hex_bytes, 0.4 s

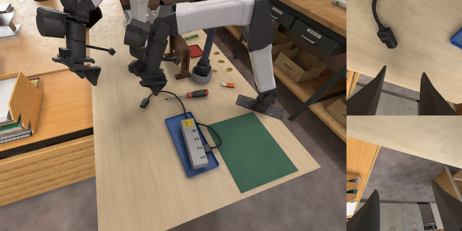R -337 426 471, -26 87 -43, 82 -4 -57, 75. L -81 444 432, -36 90 -24, 58 2 -81, 50. Camera 553, -1 82 57, 100 1 0

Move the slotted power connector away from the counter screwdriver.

8008018008008008000167B196075B7EE8177F0547
